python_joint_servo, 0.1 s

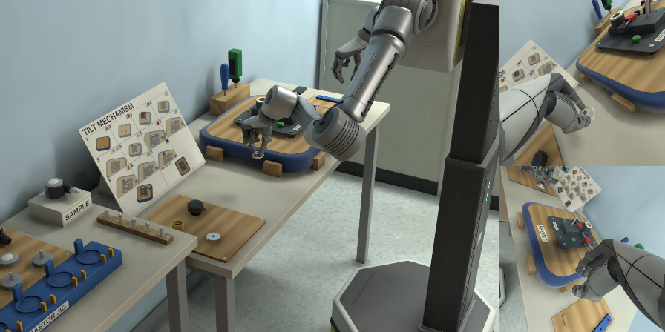R joints 5 72 -49 139 24 -45 34, 404 -257 180, 0 1 -100, 76 65 1, 26, tips 15 29 134, 26 72 136, 7 72 135, -11 43 71. L joints 2 58 -42 124 15 -53 44, 470 295 118, 0 1 -100, -95 31 0, 6, tips 16 -36 134, 16 -70 136, 7 -48 68, -11 -46 61. Torso joints 868. Base. Camera -458 1999 1116, 43 -77 -48, -87 -49 0
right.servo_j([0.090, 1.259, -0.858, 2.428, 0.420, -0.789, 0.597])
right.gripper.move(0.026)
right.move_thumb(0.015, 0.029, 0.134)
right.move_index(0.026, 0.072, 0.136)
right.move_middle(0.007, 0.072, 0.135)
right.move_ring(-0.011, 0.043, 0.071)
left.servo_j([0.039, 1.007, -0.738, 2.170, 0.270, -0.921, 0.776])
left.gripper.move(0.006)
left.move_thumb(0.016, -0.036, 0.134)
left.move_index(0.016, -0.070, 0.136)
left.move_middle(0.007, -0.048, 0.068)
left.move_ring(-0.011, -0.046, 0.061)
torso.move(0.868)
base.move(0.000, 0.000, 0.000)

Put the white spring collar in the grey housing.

right.servo_j([0.090, 1.260, -0.858, 2.428, 0.420, -0.788, 0.597])
left.servo_j([0.125, 0.933, -0.788, 2.214, 0.272, -1.040, 0.779])
left.gripper.move(0.000)
left.move_thumb(0.017, -0.045, 0.132)
left.move_index(0.018, -0.059, 0.133)
left.move_ring(-0.011, -0.045, 0.061)
